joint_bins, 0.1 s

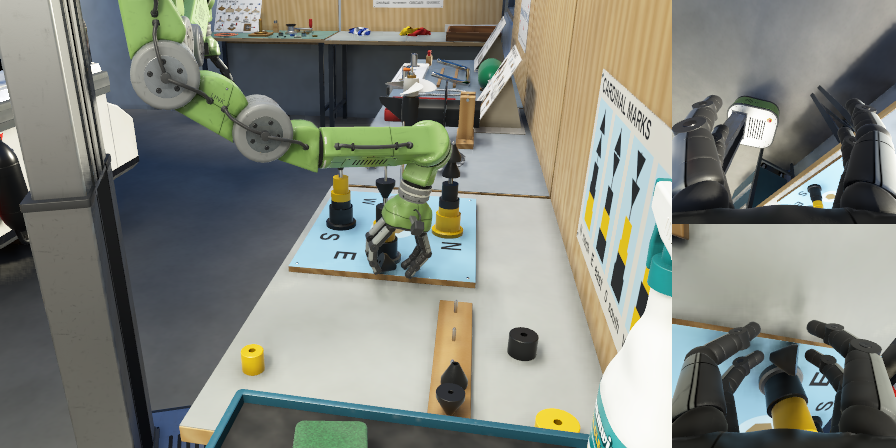R joints -4 4 39 43 143 122 -34, 477 -149 41, -23 7 -97, -97 7 23, 49, tips 18 -32 146, 18 32 147, -18 32 147, -18 -32 146. L joints 81 -12 80 46 117 152 -131, 145 623 257, 0 0 -100, 97 23 0, 126, tips 18 74 147, 18 -74 147, -18 -74 147, -18 74 147. Torso joints 804. Base. Camera 158 -1181 598, 18 90 -40, 98 -20 -1

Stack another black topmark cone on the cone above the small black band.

127 130 125 127 130 125 131 98 128 128 128 128 128 128 128 128 128 128 128 128 128 128 128 128 128 128 128 255 128 128 128 128 128 128 128 128 128 128 128 128 128 128 128 128
